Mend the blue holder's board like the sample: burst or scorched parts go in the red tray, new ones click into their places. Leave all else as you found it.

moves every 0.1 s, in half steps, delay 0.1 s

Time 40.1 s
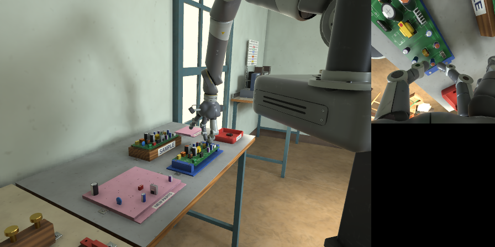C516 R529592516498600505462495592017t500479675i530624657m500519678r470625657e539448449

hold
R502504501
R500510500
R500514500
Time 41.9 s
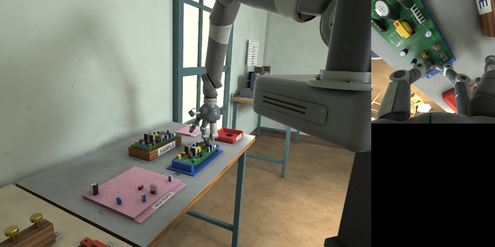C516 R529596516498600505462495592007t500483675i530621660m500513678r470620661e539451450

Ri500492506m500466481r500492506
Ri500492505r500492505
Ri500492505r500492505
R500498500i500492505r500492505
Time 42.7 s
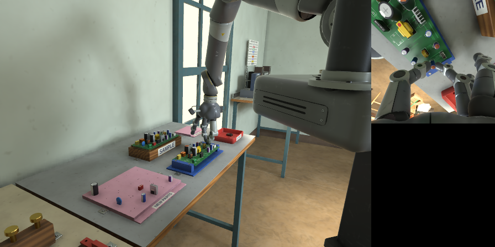C516 R529593516498600505462495592006t500484675i530600674m500513677r470600674e539449450

R512442524e507470488
R527450551506502501500i500499501r500498501
R541476581512504504500
R554498599517504507500
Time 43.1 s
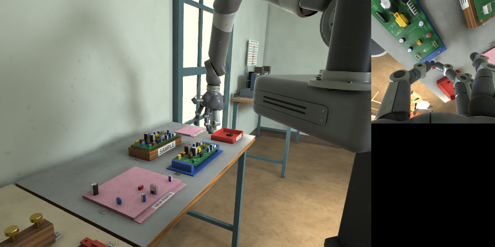C516 R533582524497600509463490592006t500484675i530595676m500513677r470596676e541443448

R556506607520504509500
R556506604522506509500
R554506603524506510500
R555508606527506510500
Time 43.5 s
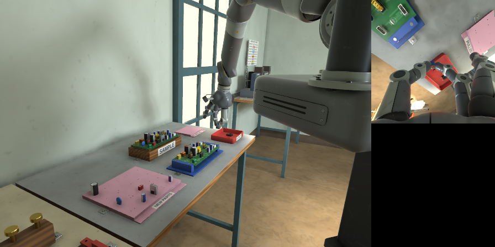C516 R545583547492597523467475591006t500484675i530595676m500513677r470595676e553449457

R556508607525504509500
R553512601521504507500
R549522592519504508500
R534536568513504505500
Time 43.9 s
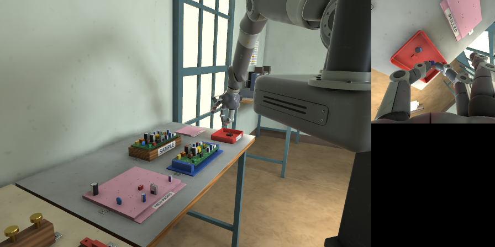C516 R557585570488592538472460587006t500484675i530595676m500513677r470595676e565460464

R521544538508502502500
R506548514
R502546505
R499542502504500502500
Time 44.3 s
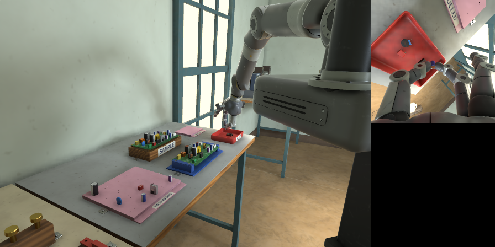C516 R561595578487590542473456586006t500484675i530595676m500513677r470595676e571474468

R498538499
R498526499
R501512498
hold
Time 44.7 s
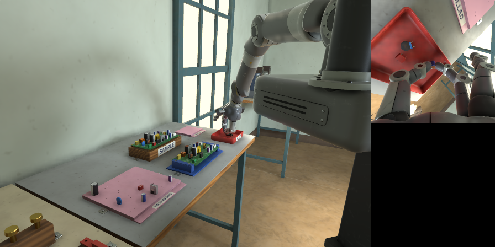C516 R561601578486589544474454585006t500485674i530595676m500514677r470595676e572480469

hold
Rt500515493m500473486
Rt500505498m500490496
Rt500499500m500501500
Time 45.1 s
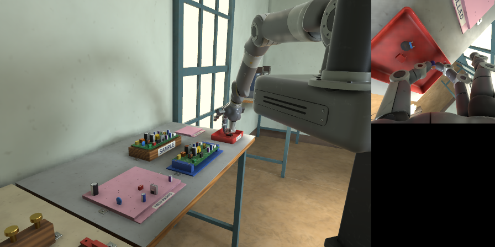C516 R561601578486589544474454585006t500485674i530595676m500514678r470595676e572480469

Rt500497500m500501500
Rt500496501m500501500
Rt500495501m500500499
hold
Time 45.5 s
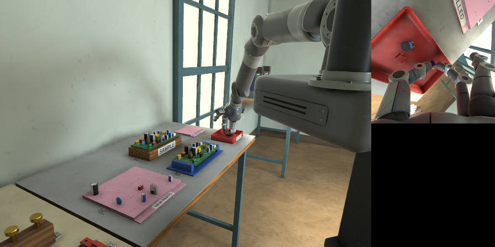C516 R561601578486589544474454585010t500485673i530595676m500518679r470595676e572480469

Rt500494502
Rt500494502
Rt500493502
R501502498t500492502
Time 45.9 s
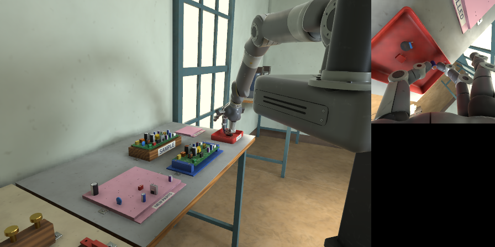C516 R561601578486589544474454585011t500484673i530595676m500518678r470595676e572480469

R501484498
R499462497t500492503
R495440493498500499500t500497502i500507497m500501500r500507497
R487434482t500501501i500517491m500502500r500517491
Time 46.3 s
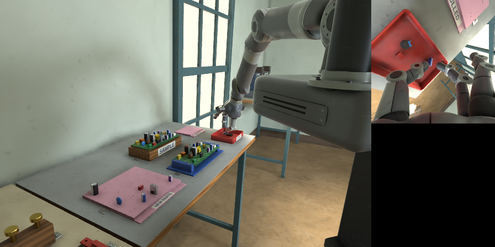C516 R561595578486589544474454585018t500477675i530595676m500518678r470595676e572476469

R469446456494500499500i500520488r500518489
R450466428488502496500i500519487r500515490e443430472
R440480412483502493500i500512491r500513490e426440465
R434490406480502494500i500509493r500511491e422456463
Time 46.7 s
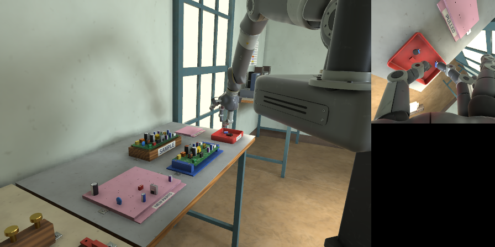C516 R553585566488591539474459587018t500478676i530617663m500520678r470614665e566460465

R435494404479502493500t500499500i500505495e423466461
R435494404477502492500r500505496
R434492406477502492500i500502498
R435494404477502492500
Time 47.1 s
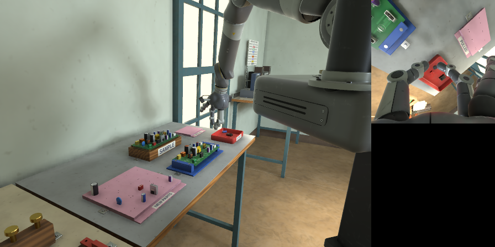C516 R539584545493597525473474593019t500478676i530623658m500520678r470625657e550451456

R435494404479502493500
R435496404479502493500
R439502411482502495500
R446514419484502496500
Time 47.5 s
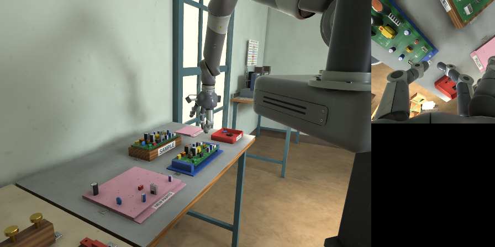C516 R525582524497599511474489596019t500477676i530625657m500520678r470625657e537446447

R462532444
R479544471495500497500
R492544489
R497534496
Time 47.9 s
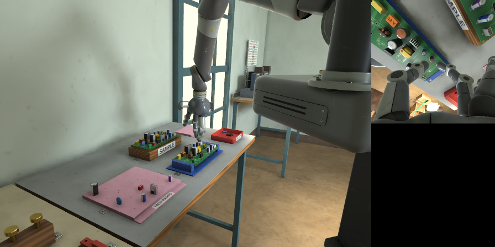C516 R517590514499600505475495597019t500477676i530625657m500520678r470625657e530448443

R501518498
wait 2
R500500500
R500502500
R502512501t500503499i500498502m500496499r500498501
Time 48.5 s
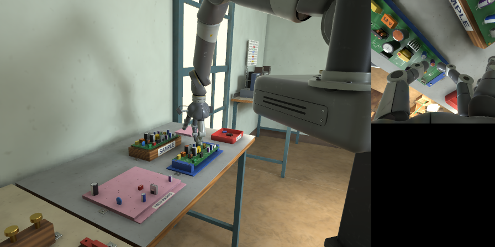C516 R517593513499600505475495597019t500477676i530625657m500520678r470625657e530451444

R503520499499500502500t500500501i500501500m500501500r500499500
R502516501t500503499i500499501m500496499r500499501
Rt500500501i500501499m500501501r500502499
hold
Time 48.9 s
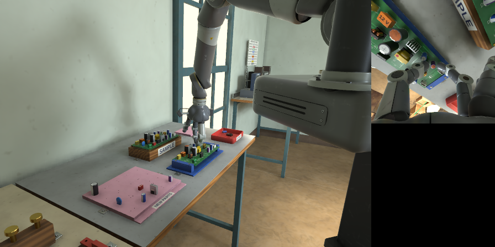C516 R518596513499600504474496597017t500478676i530625657m500519677r470624658e530453446

Rt500499500
Rt500504500i500502498m500496500
Rt500506500m500495500
Rm500495500
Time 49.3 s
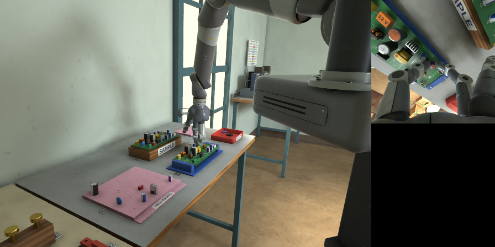C516 R518596513498600504475495597016t500479676i530623659m500518678r470624658e531453446

Rt500502500m500495500
Rt500505498m500493497
R500500500t500514494i500499500m500480490r500497502
Rt500522489i500496504m500468482r500494505
Rt500524488i500493506m500465480r500491507
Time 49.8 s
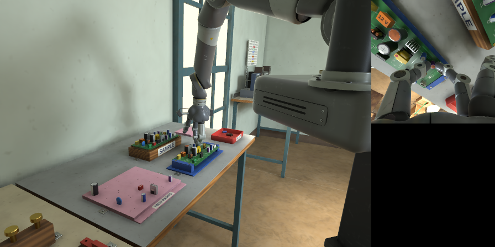C516 R518596513498600504475495597008t500483676i530621660m500514678r470623659e531453446

Rt500524488i500493505r500493505
Ri500493505r500495504
Ri500493505r500498501
Ri500493505
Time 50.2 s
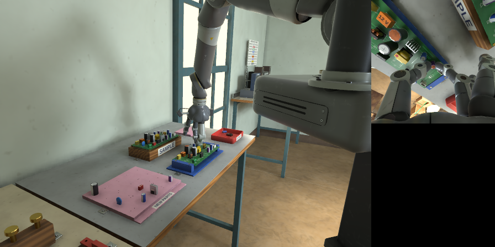C516 R518596513498600504475495597006t500484675i530611668m500513677r470608670e531453446

R500498500
R500494500i500499501r500496502
R500488500i500501499r500494504
R500476500e495484488
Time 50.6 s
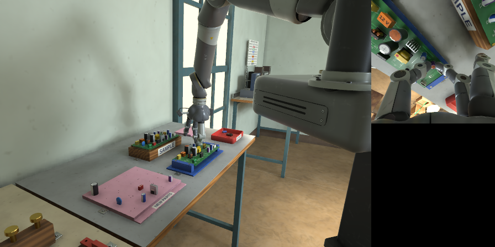C516 R517596513498600504475496597006t500484675i530606671m500513677r470606671e531453446

R504462502r500495503
R512448511502504501500r500499500
R527442526502508501500
R551460552503520499500r500499500
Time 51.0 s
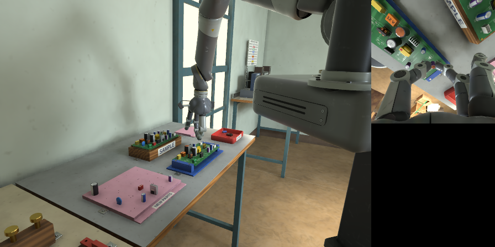C516 R519586515498600505477494597006t500484675i530603673m500513677r470601674e531447443

R572486574504530500500r500497501
R581504582506538501500
R582506584509544500500r500496502
R582506584510548498500t500523489r500496502
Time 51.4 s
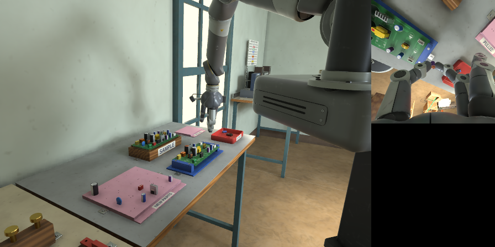C516 R533583529499600509497491600006t500484675i530603673m500513677r470599674e537449448

R582506584510548498500
R582508584511546497500
R580510583511542497500
R570520573508532498500
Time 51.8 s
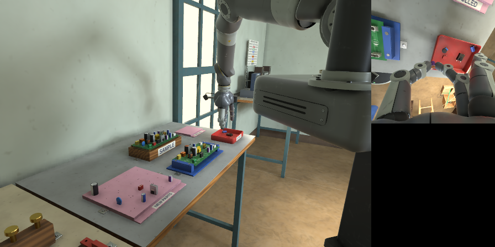C516 R554585550506599515536484592006t500484675i530603673m500513677r470595676e542461456

R558532560506524497500
R535542537505512498500
R515544515504504500500
R503544504
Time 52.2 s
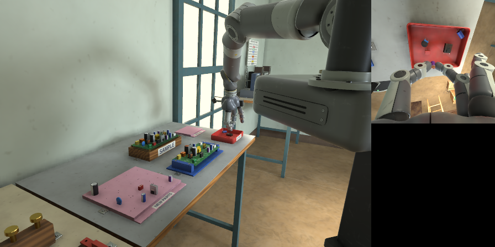C516 R565592561510598517550481585006t500484675i530603673m500513677r470595676e550476463

R500544500
R500540500
R500532500e497528501
R498518499500500500500
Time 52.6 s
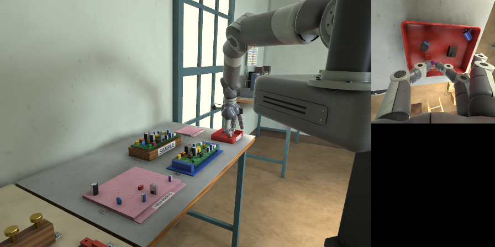C516 R565600561510598517550480584006t500484675i530603673m500513677r470595676e551483464

hold
hold
hold
Rt500517492i500504498m500473486
Rt500506498i500501499m500490497
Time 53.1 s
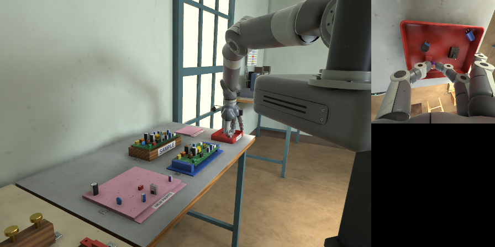C516 R565603561510598517550480584006t500484675i530603673m500513677r470595676e551486464

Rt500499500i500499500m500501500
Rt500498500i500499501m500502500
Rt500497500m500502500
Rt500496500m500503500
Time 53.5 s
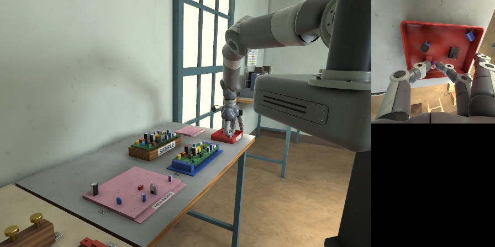C516 R564602561510598517550480584010t500483675i530603673m500516678r470595676e551486463

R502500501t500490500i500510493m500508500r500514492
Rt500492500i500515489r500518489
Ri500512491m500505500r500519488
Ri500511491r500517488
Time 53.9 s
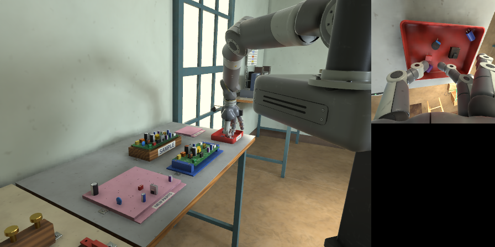C516 R565603561510598517550480584023t500476675i530611668m500522678r470605671e551486464

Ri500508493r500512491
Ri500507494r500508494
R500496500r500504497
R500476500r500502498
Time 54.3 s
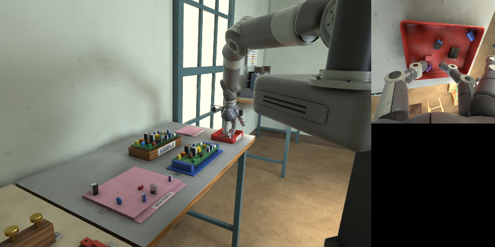C516 R565603561510598517550480584027t500474675i530622659m500524678r470621660e551486464

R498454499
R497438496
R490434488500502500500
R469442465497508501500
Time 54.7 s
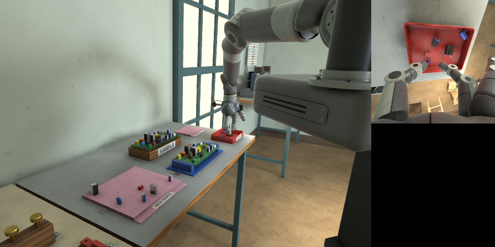C516 R564594561510598518550480584027t500474675i530624657m500524678r470624657e549478463

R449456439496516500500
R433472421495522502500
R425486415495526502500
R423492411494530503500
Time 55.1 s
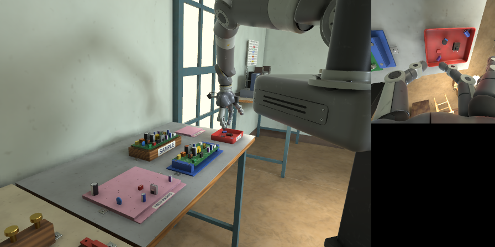C516 R554584549510598515559482579027t500474675i530624657m500524678r470624657e538464455

R421492410494532503500
R424490410494534503500e435482438
R424492410493536505500
R423492411493536505500
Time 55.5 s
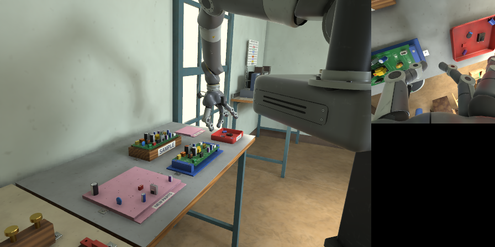C516 R537582530510599509577486563027t500474675i530624657m500524678r470624657e524457442

R423492411494534506500
R424492410495532504500
R425492410495530504500
R427498416495524504500
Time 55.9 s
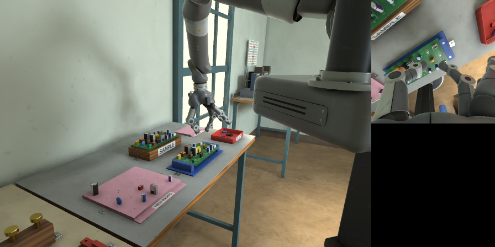C516 R520580510507600504591492541027t500474675i530624657m500524678r470624657e513452427

R436508425496520503500
R456526447499512502500e472514463
R476544469499506502500e481528485
R490544490
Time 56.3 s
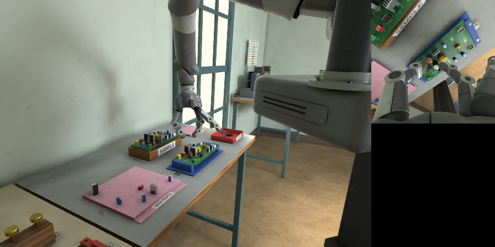C516 R506582494505600502596494527027t500474675i530624657m500524678r470624657e506452415

R498536499
R502518501
R501506498
hold
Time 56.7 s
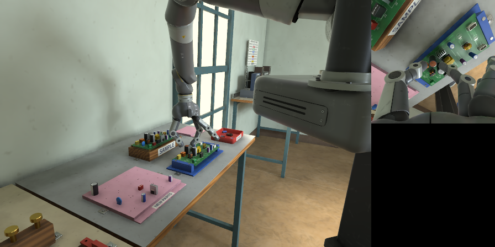C516 R505590492505600501597495525027t500474675i530624657m500524678r470624657e504457416

hold
R502506501
R502514501
R500516500
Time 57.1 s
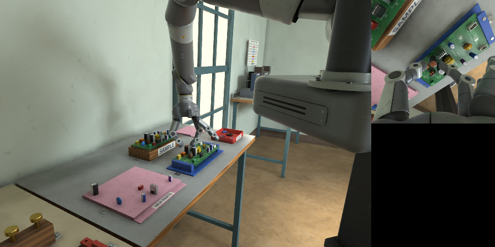C516 R505590492505600501597495526027t500474675i530624657m500524678r470624657e504457416

R500514500
hold
hold
hold
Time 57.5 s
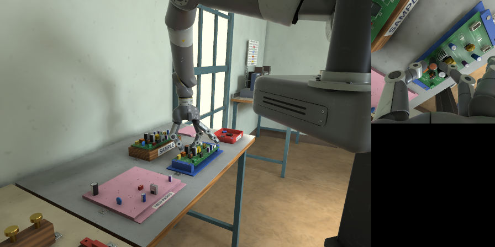C516 R505593492505600501597495525027t500474675i530624657m500524678r470624657e504459417

R500500500
Rt500503500m500496500
Rt500504500m500495500
Rm500495500
Rt500504500m500495500
Rt500504501m500499500
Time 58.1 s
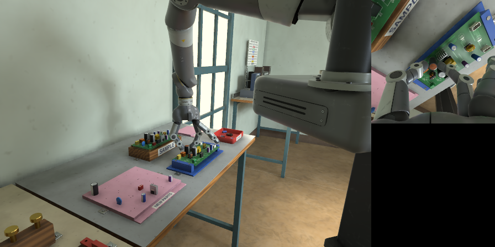C516 R505593492505600501597495526021t500476675i530624657m500521678r470624657e504459417

Rt500499500
Rt500507497i500497502m500486494r500497503
Rt500516493i500493506m500472487r500495505
Rt500523490i500492506m500463481r500493506
Rt500522490i500492506m500465482r500492506
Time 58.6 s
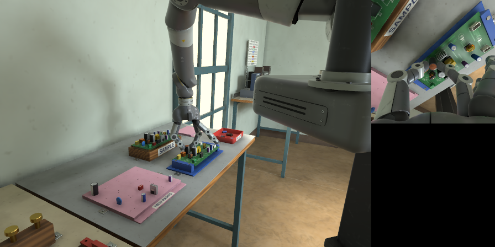C516 R505593492505600501597495526015t500479675i530620661m500518677r470622660e504459417

Rt500522490i500492506m500465482r500492506
Ri500492505r500492506
R500500500i500492505r500492505
R500494500i500492505r500492505
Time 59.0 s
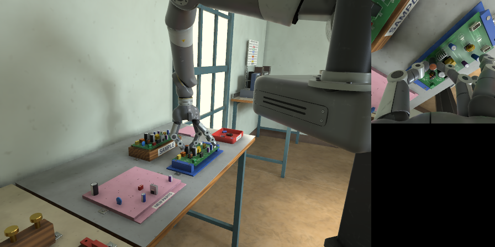C516 R505593492505600501597495526014t500479675i530610668m500517677r470612667e504459417

R500488500i500492505r500492505
R500472500i500492504r500492505
R503458504i500492504r500492504
R514444521i500493504r500495502
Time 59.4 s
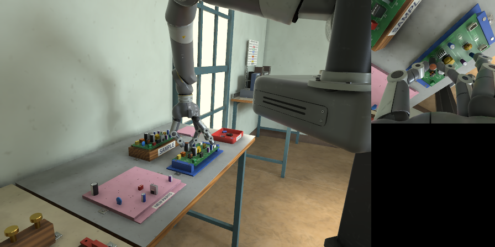C516 R505590492505600501597495526014t500479675i530602673m500517677r470603673e505456416

R528444542503498499500
R546466572505496498500t500522490r500496501
R562492592508496498500
R567506604511494497500
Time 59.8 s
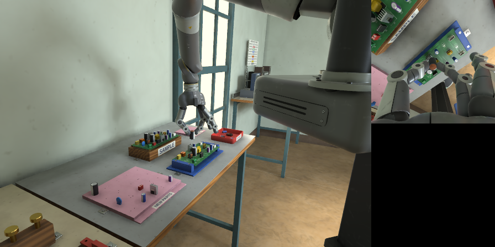C516 R513579504506600505596493527014t500479675i530595676m500517677r470596675e508451420

R569508605513492498500
R567506604514492499500e531532557
R567508604517492498500e531534553
R567510604517492498500
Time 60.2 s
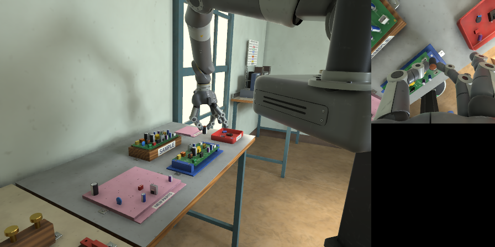C516 R528581528507599514594489532014t500479675i530595677m500517677r470594676e516458434

R569508605517492498500
R569508605517490498500
R566508605514490499500
R565510603513492500500
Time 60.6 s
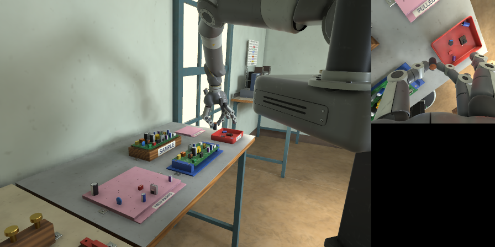C516 R543583551508597525591483537014t500479675i530595677m500517677r470594676e526466447

R562516596513494500500
R546530575511496501500
R530544550507498499500
R514548525504498500500
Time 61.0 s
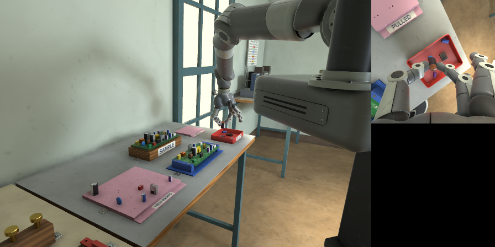C516 R555588569507595531590480539014t500479675i530595677m500517677r470594676e540478458

R502546508
R500542500
R498536499
R497520501
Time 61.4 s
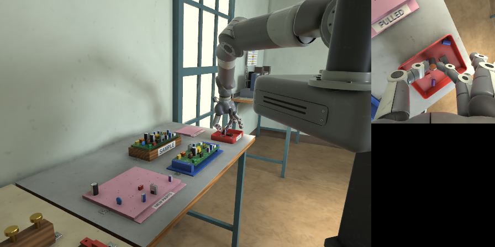C516 R557598571507594532590480539014t500479675i530595677m500517677r470594676e545487461

hold
hold
hold
Rt500511496m500481493
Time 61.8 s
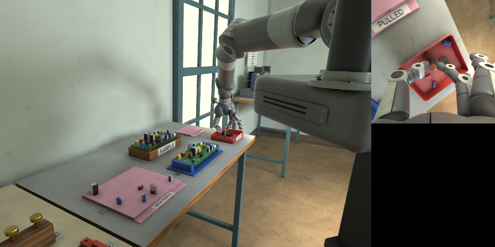C516 R557598571507594533590479539014t500480674i530595677m500517677r470594676e545488461

Rt500499500m500499500
Rt500498500m500501500
Rt500497500m500502499
Rt500497500m500502499
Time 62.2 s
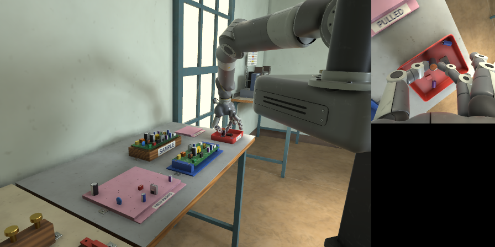C516 R556599571507594533590480539019t500478674i530595677m500520678r470594676e545488461

Rt500497500i500502499m500502500r500502499
Ri500504498m500503500r500504498
Ri500513493r500513494
Rt500499501i500517490m500502500r500519489
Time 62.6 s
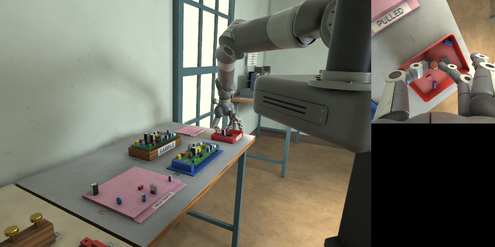C516 R556599571507594533590480539023t500476675i530596676m500522677r470596675e545489461

Rt500499501i500516490r500516490
R500486500t500499501i500516489r500514490
R500464500t500499501i500513491m500501501r500509493
R497444496i500509493r500507495
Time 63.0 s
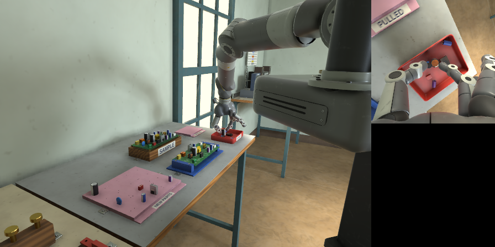C516 R556597571507594533590480539027t500474676i530618662m500524677r470616663e545488461

R494432490r500505497
R483432473498498499500i500502498r500503498e463438476
R466440448496496500500r500503498
R450454428494494499500
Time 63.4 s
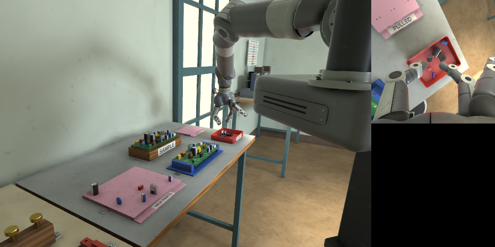C516 R554583567506594533589480540028t500473676i530624658m500525678r470623659e540475458

R440470412492494498500r500504496
R435484404489492499500r500503498
R434488402488490498500r500502498
R434486402488490498500
